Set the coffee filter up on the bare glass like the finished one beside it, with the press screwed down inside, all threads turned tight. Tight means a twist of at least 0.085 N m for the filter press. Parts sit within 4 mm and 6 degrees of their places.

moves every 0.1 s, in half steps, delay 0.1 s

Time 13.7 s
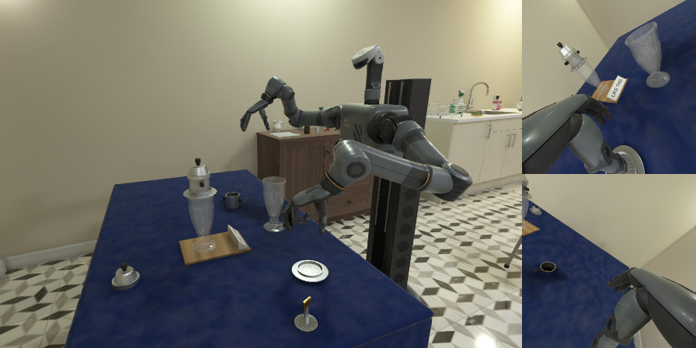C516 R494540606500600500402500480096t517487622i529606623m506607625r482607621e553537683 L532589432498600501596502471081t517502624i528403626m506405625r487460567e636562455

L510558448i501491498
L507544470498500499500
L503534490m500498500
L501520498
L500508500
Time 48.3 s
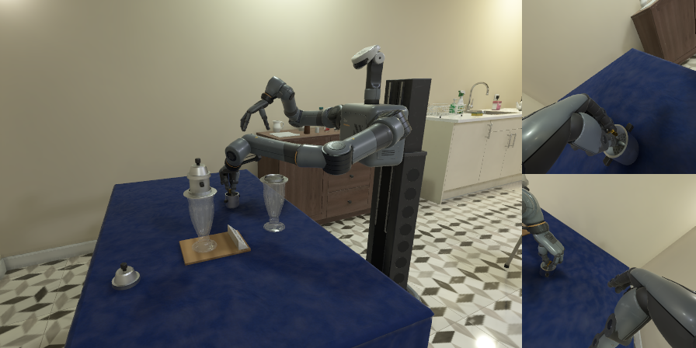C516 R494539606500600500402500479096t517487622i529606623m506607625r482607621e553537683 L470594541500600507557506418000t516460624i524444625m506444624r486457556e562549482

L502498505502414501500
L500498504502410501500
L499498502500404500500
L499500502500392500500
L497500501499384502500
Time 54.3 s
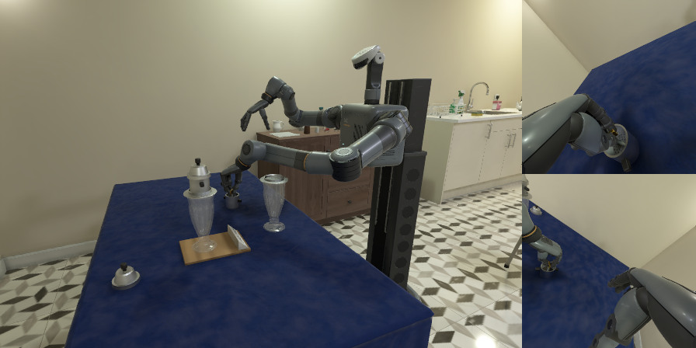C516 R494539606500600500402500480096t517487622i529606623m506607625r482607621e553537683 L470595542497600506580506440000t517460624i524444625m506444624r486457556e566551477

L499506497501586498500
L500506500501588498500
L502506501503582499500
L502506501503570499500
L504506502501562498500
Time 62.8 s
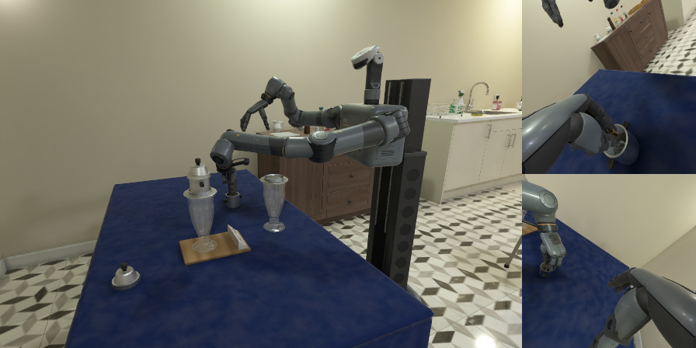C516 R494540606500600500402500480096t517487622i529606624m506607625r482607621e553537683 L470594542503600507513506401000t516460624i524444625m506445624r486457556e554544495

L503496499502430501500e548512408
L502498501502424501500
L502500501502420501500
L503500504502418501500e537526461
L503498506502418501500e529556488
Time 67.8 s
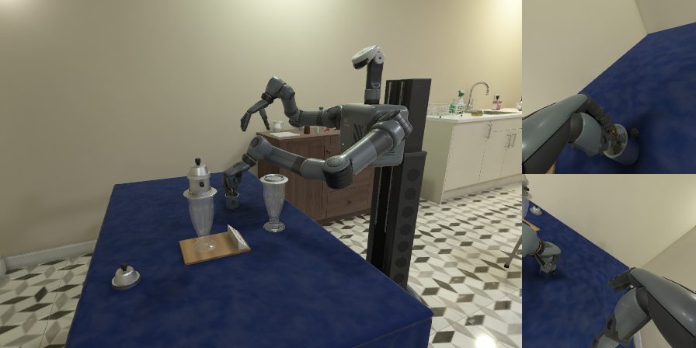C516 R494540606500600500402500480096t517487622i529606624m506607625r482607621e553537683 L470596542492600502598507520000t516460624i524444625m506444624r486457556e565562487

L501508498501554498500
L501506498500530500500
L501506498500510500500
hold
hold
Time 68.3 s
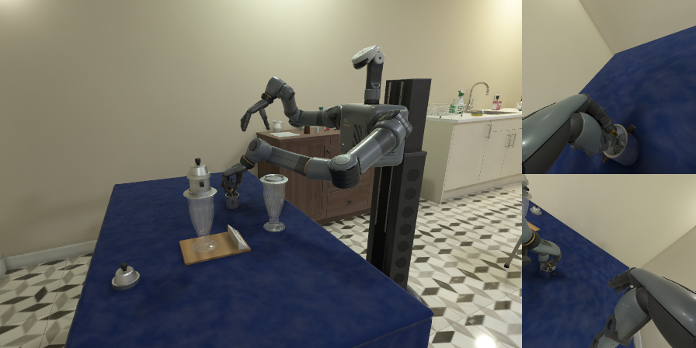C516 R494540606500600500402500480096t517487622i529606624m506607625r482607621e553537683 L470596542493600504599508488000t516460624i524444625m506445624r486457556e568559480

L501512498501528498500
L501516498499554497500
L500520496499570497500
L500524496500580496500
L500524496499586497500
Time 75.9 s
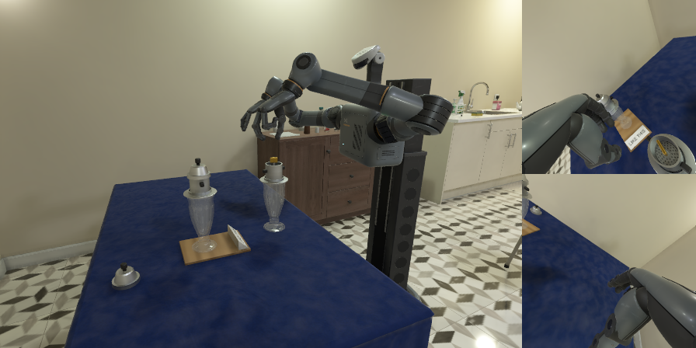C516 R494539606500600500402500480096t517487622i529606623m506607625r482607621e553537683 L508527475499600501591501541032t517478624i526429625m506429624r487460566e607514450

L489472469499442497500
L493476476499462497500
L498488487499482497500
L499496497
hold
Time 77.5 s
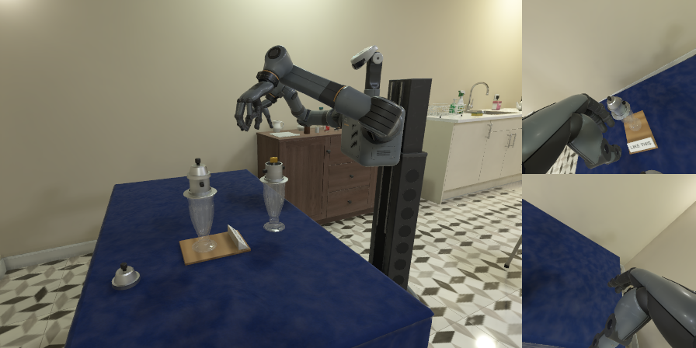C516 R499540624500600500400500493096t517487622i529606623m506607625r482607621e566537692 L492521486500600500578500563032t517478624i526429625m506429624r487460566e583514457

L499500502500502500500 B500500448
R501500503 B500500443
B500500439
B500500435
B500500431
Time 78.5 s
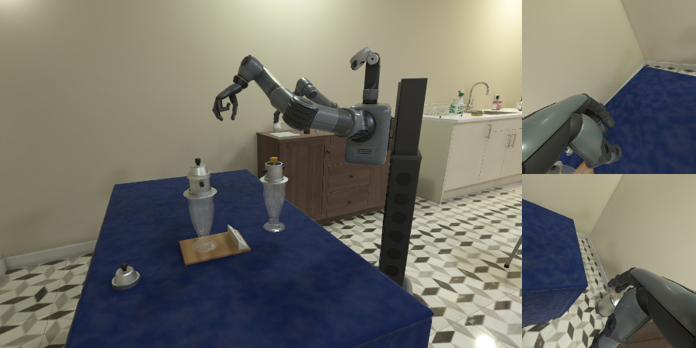C516 R537540682500600500409500541096t517487622i529606623m506607625r482607621e626537709 L465521564500600500598499517032t517478624i526429625m506429624r487460566e533514494

B500500417
B500500415
B500500414
B500500414
B500500415
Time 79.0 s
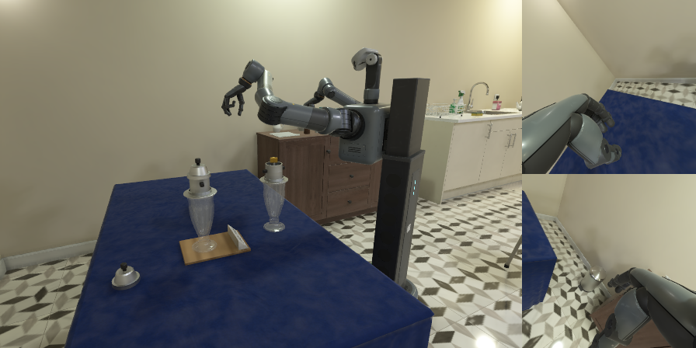C516 R579540708500600500429500570096t517487622i529606623m506607625r482607621e676537702 L471521623501600500598499482032t517478624i526429625m506429624r487460566e508514537

B501500416
B501500417
B500500418
B499500419
B500500422
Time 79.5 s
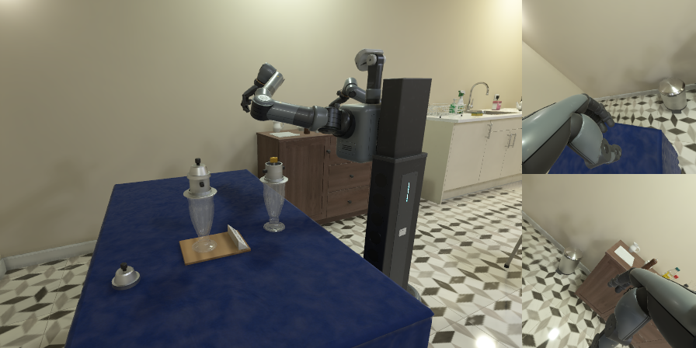C516 R622540718500600500454500589096t517487622i529606623m506607625r482607621e712537682 L493521671501600500588499453032t517478624i526429625m506429624r487460566e502514578

B500500425
B500500428
L498502499 B500500432
B500500436
B500500440
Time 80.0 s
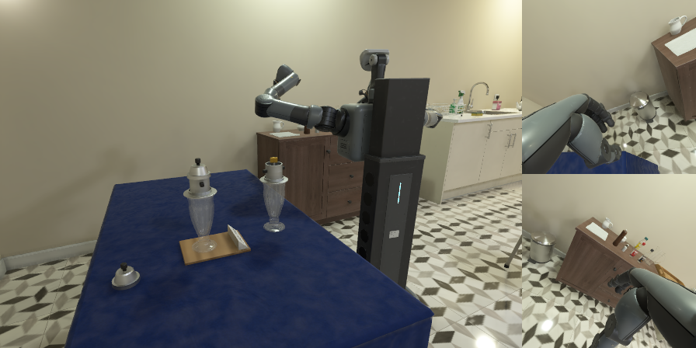C516 R660540716500600500480500598096t517487622i529606623m506607625r482607621e737537656 L523521704500600500572500431032t517478624i526429625m506429624r487460566e506514612

B500500444
R497500501 B500500449
L498500499 B500500454
B500500459
B500500464
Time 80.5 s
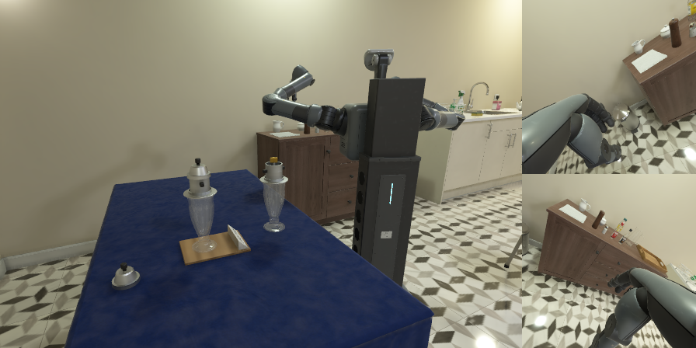C516 R684540709500600500497500600096t517487622i529606624m506607625r482607621e748537639 L547521721500600500559500419032t517478624i526429625m506429624r487460566e513514632

B500500469
L498500499 B500500475
B500500481
B500500487
R497498501 L496500498 B500500493
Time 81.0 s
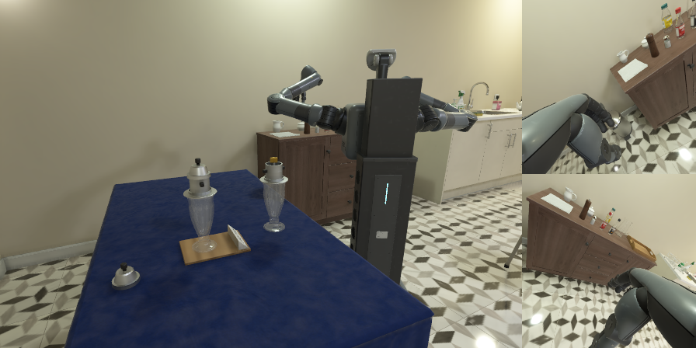C516 R697540702500600500508500600096t517487622i529606624m506607625r482607621e755537624 L562521729500600500550500413032t517478624i526429625m506429624r487460566e521514645

hold
B495500503
R498500499 B488500507
B480500511
B473500516
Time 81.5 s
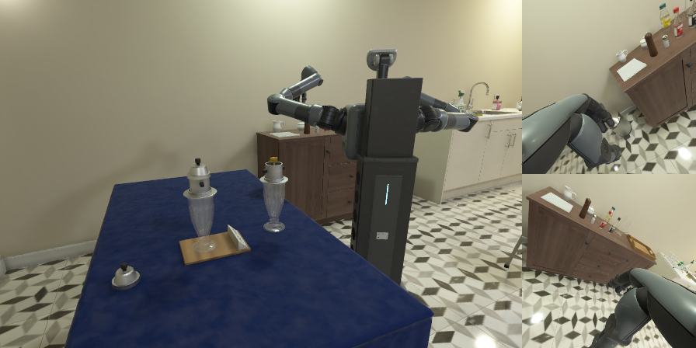C516 R695540699500600500507500600096t517487622i529606623m506607625r482607621e754537621 L560522724500600499551499414032t517478624i526429625m506429624r487460566e519514639

L498496495 B466500519
B460499523
L499498497500498500500 B454499525
R499498497 B448499527
B444499528
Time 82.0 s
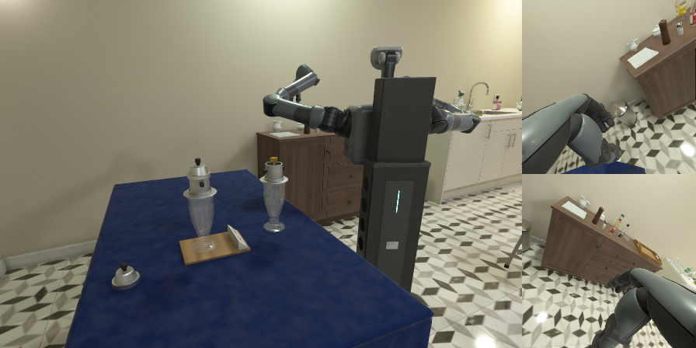C516 R683540681500600500498500600096t517487622i529606623m506607625r482607621e748537608 L546522694501600499559499419032t517478624i526429625m506429624r487460566e514514607

L500498496 B440498531
L499498497 B436498534
R498500499 B433498534
B431498534
B430498536
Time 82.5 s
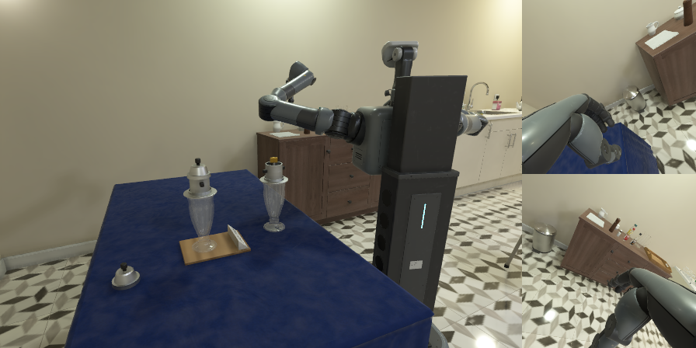C516 R670540654500600500487500599096t517487622i529606623m506607625r482607621e743537592 L532521652501600500568499426032t517478624i526429625m506429624r487460566e510514566

B429498537
L500500500 B429498537
B430498536
B432498535
B435498534
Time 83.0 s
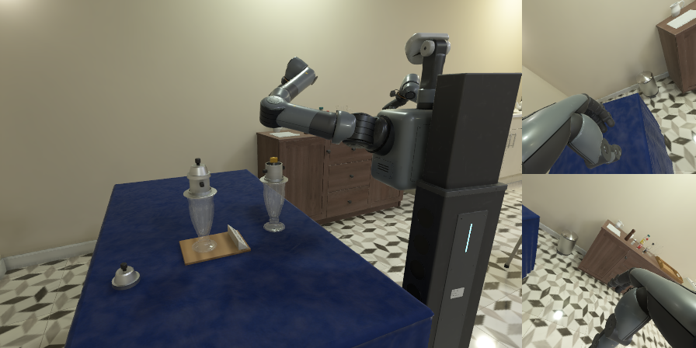C516 R657540616500600500472500596096t517487622i529606623m506607625r482607621e739537564 L521521593501600500578499438032t517478624i526429625m506429624r487460566e513514500

B438498532
B442498529
B446498527
B451498524
B457499521
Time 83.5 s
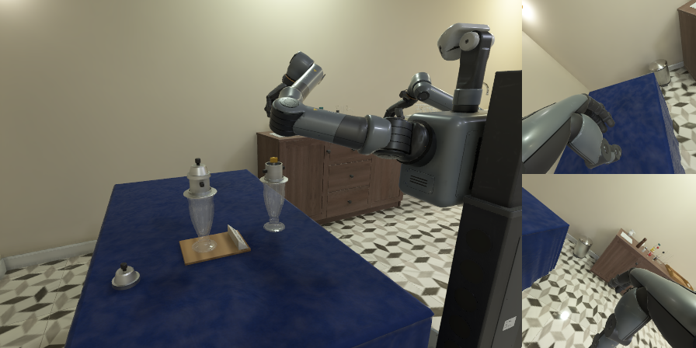C516 R651539587500600500461500592096t517487622i529606623m506607625r482607621e739537545 L519521548501600500585500447032t517478624i526429625m506429624r487460566e522514455

B463499517
R503502504 L502502505 B469499515
L502502505 B476499512
B483499507
B491500503
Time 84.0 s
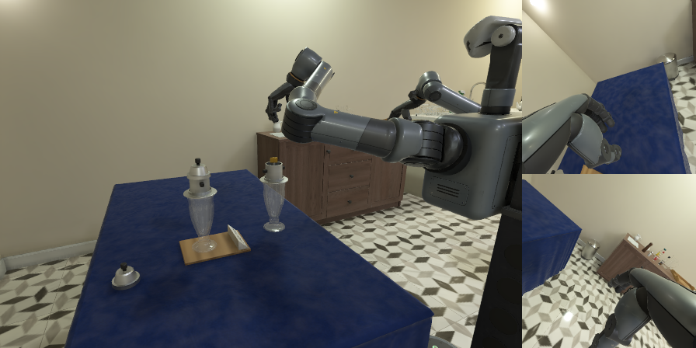C516 R651539572500600500456500590096t517487622i529606623m506607625r482607621e740537535 L521521527501600500587500452032t517478624i526429625m506429624r487460566e528514434

hold
hold
hold
hold
hold
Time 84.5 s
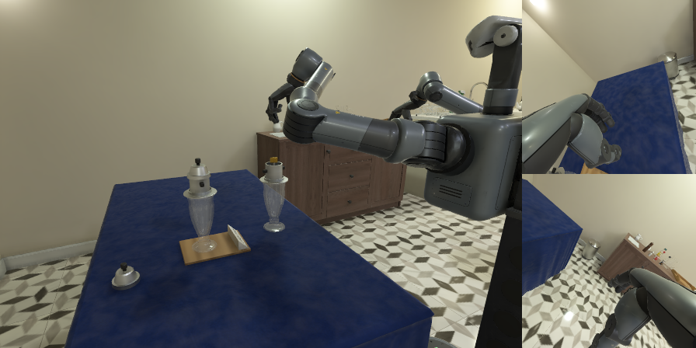C516 R651540573500600500456500590096t517487622i529606623m506607625r482607621e740537534 L521521527501600500587499452032t517478624i526429625m506429624r487460566e528514434

hold
R499500502
hold
hold
hold
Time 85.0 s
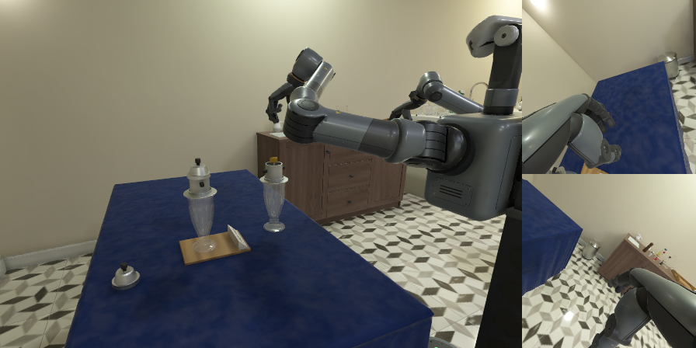C516 R651540572500600500456500590096t517487622i529606623m506607625r482607621e740537535 L521521527501600500588499452032t517478624i526429625m506429624r487460566e528514434

L483504486
L459508471500498500500
L432508454500496500500
L410506440502494501500
L398504433502494501500
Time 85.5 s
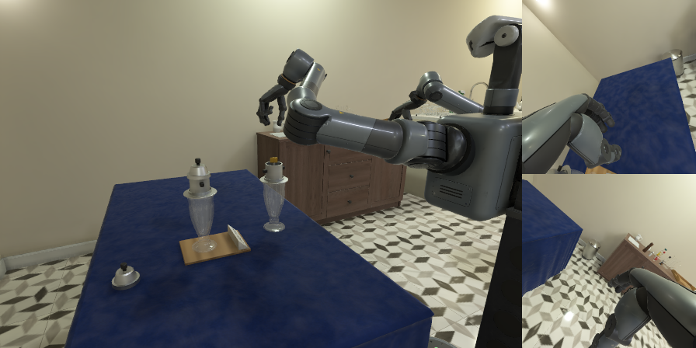C516 R651540572500600500456500590096t517487622i529606623m506607625r482607621e740537535 L507523517500600500589500454032t517478624i526429625m506429624r487460566e529513422

L395502434501494503500
L392502435501492503500
L393502433501490503500
L394504431501486503500
L397506430501486503500
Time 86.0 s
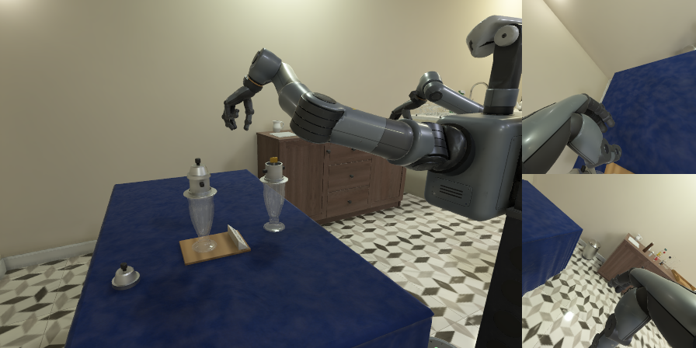C516 R651540572500600500456500590096t517487622i529606623m506607625r482607621e740537535 L478524499499600501593501462032t517478624i526429625m506429624r487460566e532509409

L399510427500484504500
L401516423500482504500
L404520421500482504500
L407526420500482504500
L413532417500480504500
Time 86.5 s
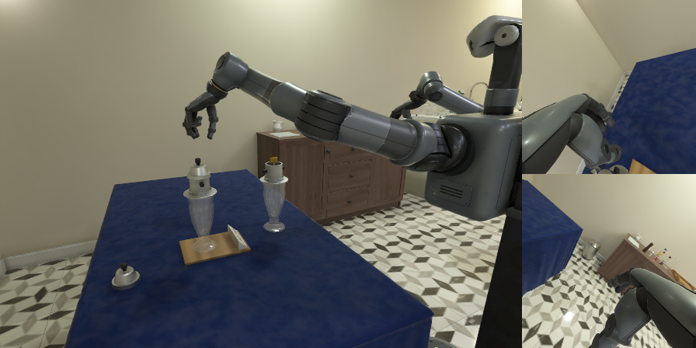C516 R651540572500600500456500590096t517487622i529606623m506607625r482607621e740537535 L451529478496600501597504477032t517478624i526429625m506429624r487460566e533508405

L420538413500480504500
L425544412500480504500
L429548409500482504500
L435556410500482504500
L440562408500484504500
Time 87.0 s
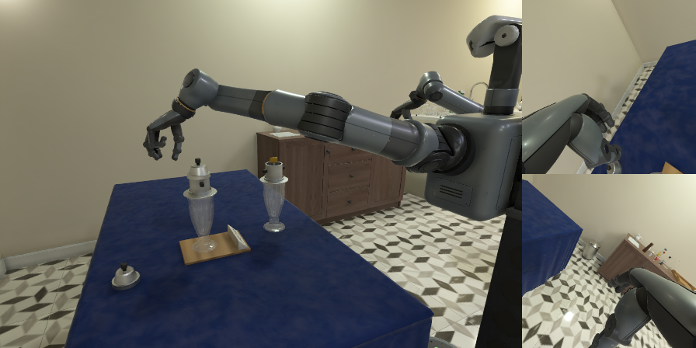C516 R651540572500600500456500590096t517487622i529606623m506607625r482607621e740537535 L432540455494600500600506493032t517478624i526429625m506429624r487460566e534509404

L447568410500486504500
L452574412500486504500
L457582415498488504500
L462586418498490504500
L468594426499492502500e490530510
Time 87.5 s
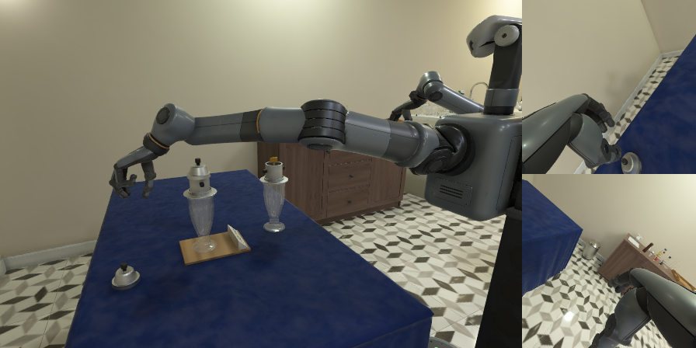C516 R651540572500600500456500590096t517487622i529606623m506607625r482607621e740537535 L417563429491600499599509507032t517478624i526429625m506429624r487460566e533514403

L473598433499494502500
L480602448501494503500
L487604461499494502500
L493584480
L497560494
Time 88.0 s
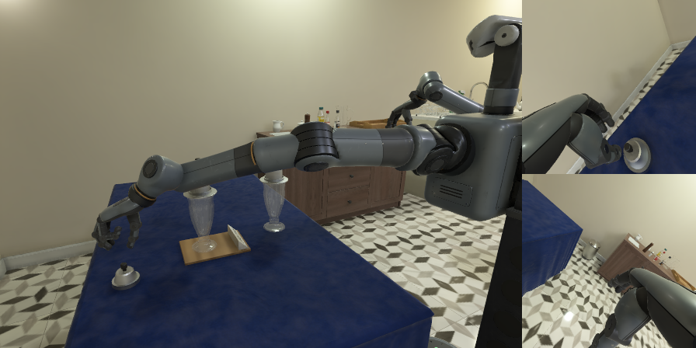C516 R651540572500600500456500590096t517487622i529606623m506607625r482607621e740537535 L412588416490599499599510512032t517478624i526429625m506429624r487460566e530525406

L500530500
hold
hold
hold
L499506506t500496500i500502500m500502500
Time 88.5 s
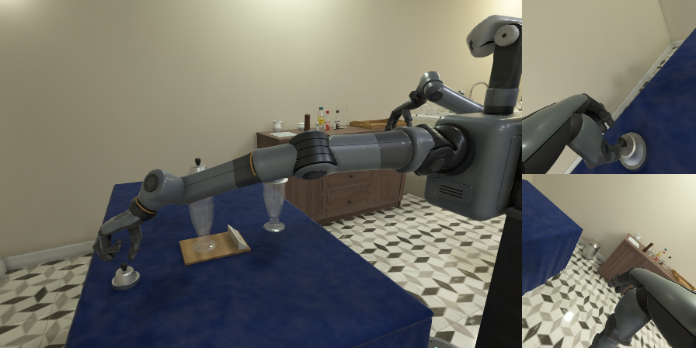C516 R651540572500600500456500590096t517487622i529606623m506607625r482607621e740537535 L412594416490599498599510512032t517478624i526429625m506429624r487460566e529530408

L499514511502500501500t500494500i500505500m500505500
L500520509t500494500
L501524503t500495500i500505500m500505500
L502524501t500495500i500505500m500505500
L501520498t500495500i500505500m500505500
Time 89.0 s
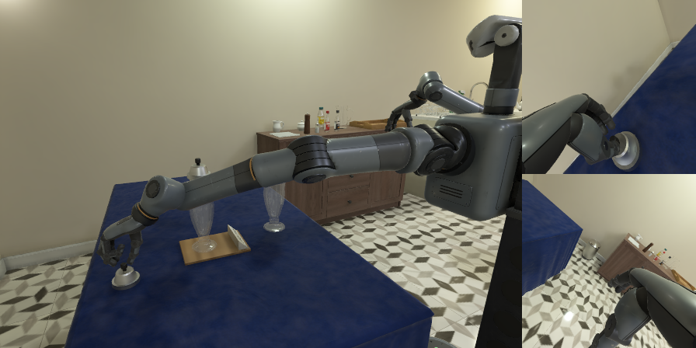C516 R651540572500600500456500590096t517487622i529606623m506607625r482607621e740537535 L412599418489599499599511512017t517470624i525436625m506436624r487460566e529533410

L500512500t500495500i500505500m500505500
Lt500495500i500505500m500505500
Li500505500m500505500
Lt500500499i499505500m500499500
L500496500t501494498i500502499m500502499
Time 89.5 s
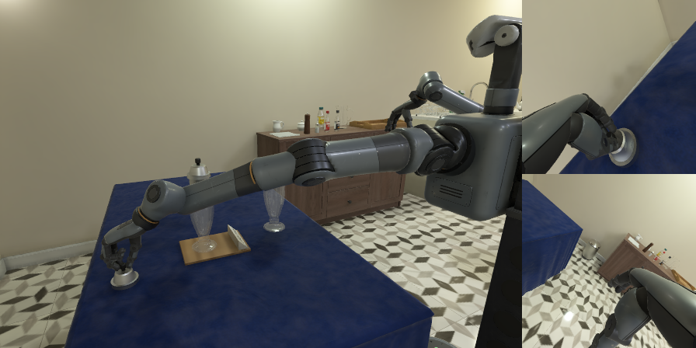C516 R651540572500600500456500590096t517487622i529606623m506607625r482607621e740537535 L412600418489599499599511512009t517467624i524442625m506441625r487460566e529534410

L501478498t501488496i500503498m500505497r500500498
L505456498t502486496i500504498m500506497r500500497
L526432494
L550416488t501489497m500506498r500500497
L569406485t501488497i500506498r500500497
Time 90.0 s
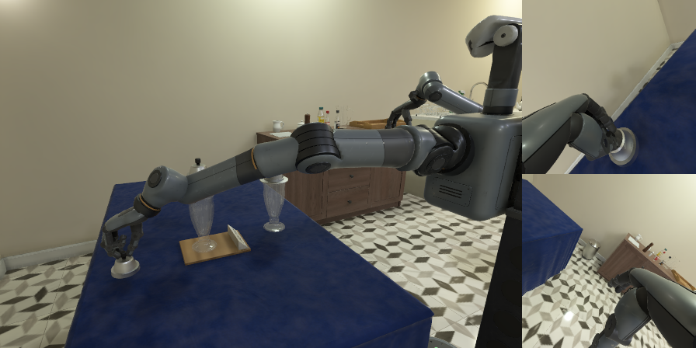C516 R650540572500600500456500590096t517487622i529606623m506607625r482607621e740537535 L417587416489599499599511512006t517464623i524442625m506441624r487460563e532518401

L584406489t501487496i499507498m500507497
L592408493t501485495i499507497m500508496r500500497e573380467
L596412500i499508497
L596414507r500499497
L593420514t501484495
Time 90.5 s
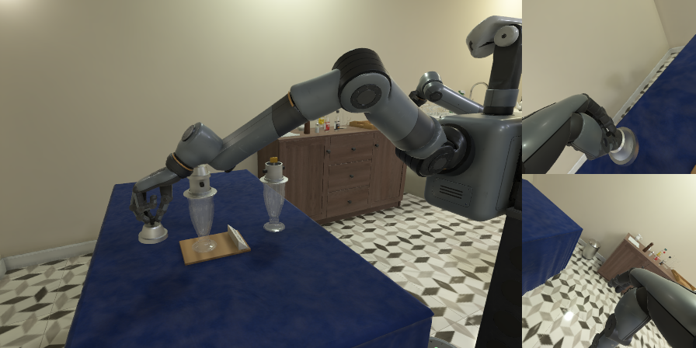C516 R651540572500600500456500590096t517487622i529606623m506607625r482607621e740537535 L439565415488599499599512512006t517464624i524443624m506441624r487460559e548492394

L575438520
L555458521r500499499
L544468519e535494469
L541468520501500498500e526530435
L546466525501498498500t502486495i500506498m500508497r500499499e517560418
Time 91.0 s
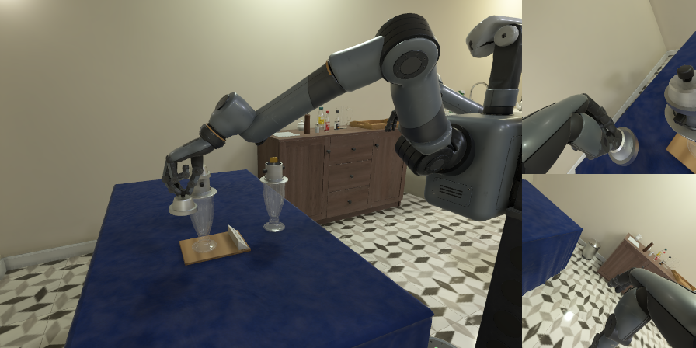C516 R651540573500600500456500590096t517487622i529606623m506607625r482607621e740537535 L457551420489599498599511512006t516464624i524443624m506441624r487458557e565479389

L551464532501498498500t502485495i499507498e508576422
L552464538501498498500e499580438
L557464547m500509496e492570459
L568460564498496499500e487546482
L577456580e481518501
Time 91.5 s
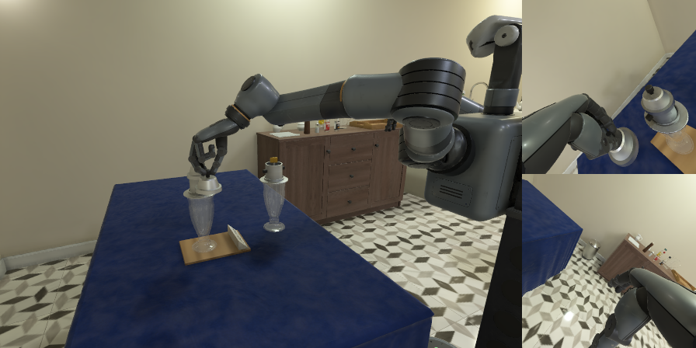C516 R651540572500600500456500590096t517487622i529606623m506607625r482607621e740537535 L473540433489599499598511515006t517464624i524442625m506441625r486457556e567499370

L580458591500496500500e470504518
L578464599501496498500
L573472605501496498500
L569478608
L567486611499498497500
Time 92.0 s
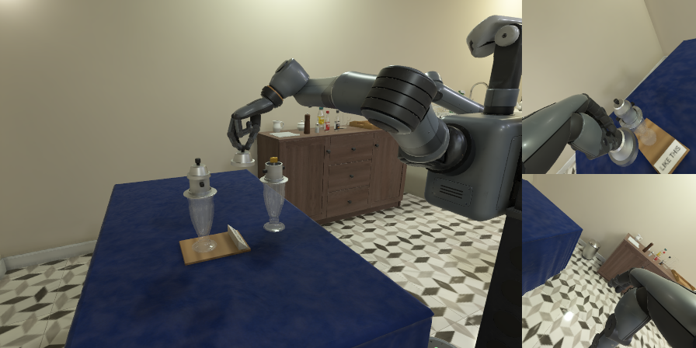C516 R651540572500600500456500590096t517487622i529606623m506607625r482607621e740537535 L492531456488599499598512518006t517464624i524442625m506441625r486457556e558500376

L566490613
L563498614
L557508608
L549520595
L539532571
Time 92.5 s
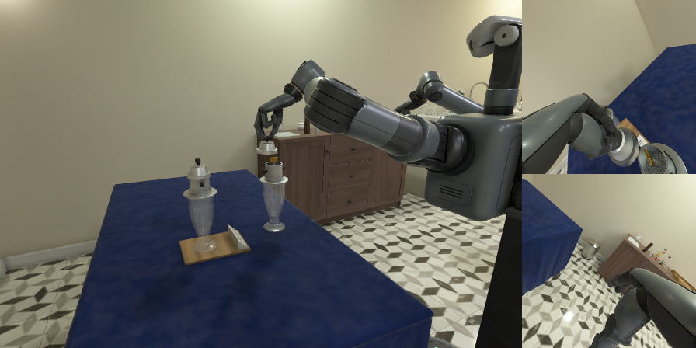C516 R651540572500600500456500590096t517487622i529606623m506607625r482607621e740537535 L509530486489599498598511519006t517464624i524442625m506441625r486457556e537503400

L522538539
L508534514m500508496
L504518502t501490496i500505498m500506497
hold
hold
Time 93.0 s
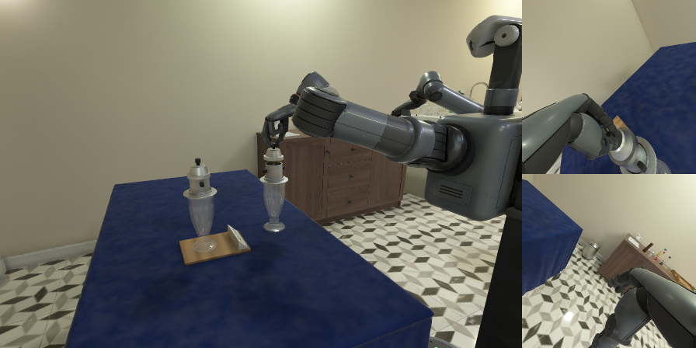C516 R651540572500600500456500590096t517487622i529606623m506607625r482607621e740537535 L513537494489599498598511519006t516464624i524443624m506441624r486457556e532507410

Lm500506498
L498502499501498498500
L498508492502498496500
L498514487500500496500
L499516493
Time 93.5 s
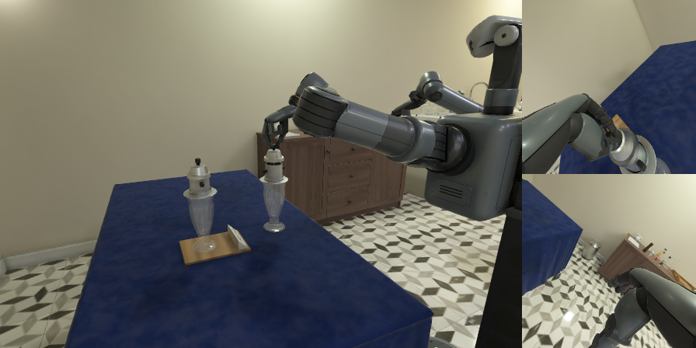C516 R651540572500600500456500590096t517487622i529606623m506607625r482607621e740537535 L512539493491600498598509520006t516465623i524443624m506441625r486457556e533506408

L501518498
L500518500
L500512500
L500506500
hold
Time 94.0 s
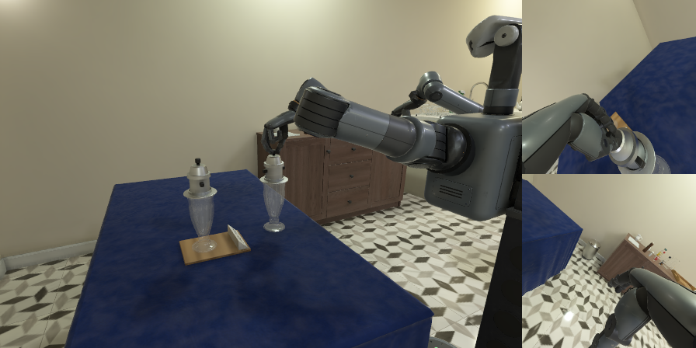C516 R651540572500600500456500590096t517487622i529606623m506607625r482607621e740537535 L512543493491600498598509519006t516465623i524443624m506441625r486457556e533507408

hold
Lt501490498i500504499m500505498
L500500500500498500500t500495499i500502499m500502499
Lt500501500i500499500m500499500
L500498500500500500500
L500484500t500502500i500498500m500498500
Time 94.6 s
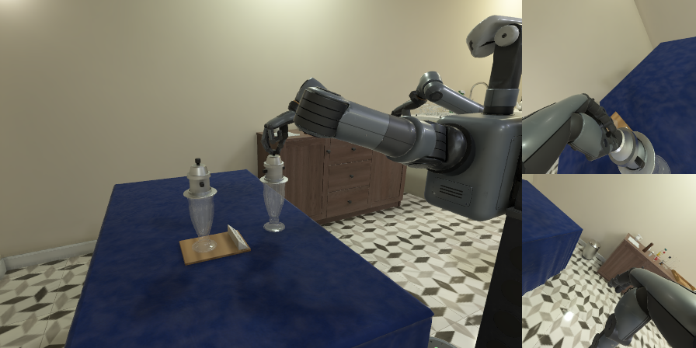C516 R651540572500600500456500590096t517487622i529606623m506607625r482607621e740537535 L513543493491600498598509520009t516466624i525442624m506440625r486457556e533507408

L498468499t500502500i500498500m500498500
L492464498t500504500i500496500m500496500
L481470494t500509500i501490500m500491500r500502504
L455472487t500513500i501486500m500487500r500501505
L428472481m500490500r500500506
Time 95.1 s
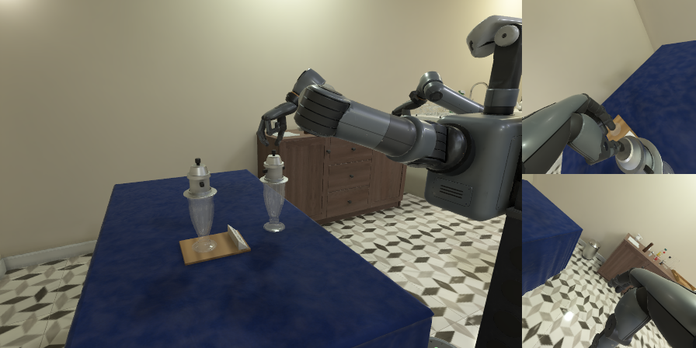C516 R651540572500600500456500590096t517487622i529606623m506607625r482607621e740537535 L507535491491600498598509520028t516475624i525431624m506430625r487459559e534506407

L410474481r500501506
L407476483r500501505
L425480487t501501500i500499500
L448484490r500500502
L473492495
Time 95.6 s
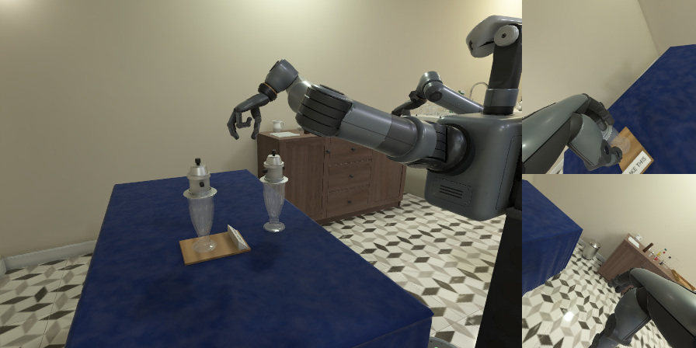C516 R651540572500600500456500590096t517487622i529606623m506607625r482607621e740537535 L488529487492600498598508520039t517481624i526425624m506425625r487459566e534506406

hold
hold
hold
hold
hold
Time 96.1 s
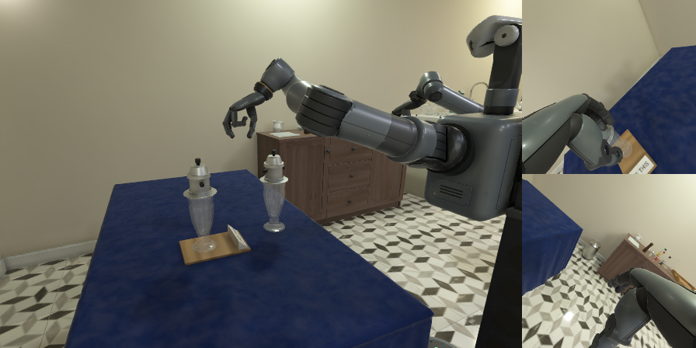C516 R651540572500600500456500590096t517487622i529606623m506607625r482607621e740537535 L486528487492600498598509520040t517481624i526425624m506425625r487459567e534506406

hold
hold
hold
hold
hold
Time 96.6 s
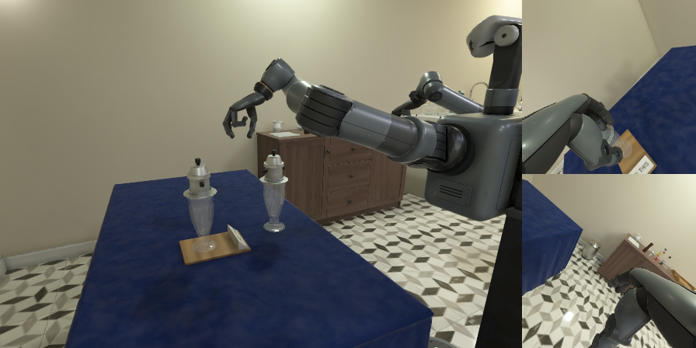C516 R651540572500600500456500590096t517487622i529606623m506607625r482607621e740537535 L486528487491600498598509520040t517481624i526425624m506425625r487459567e534506406

done
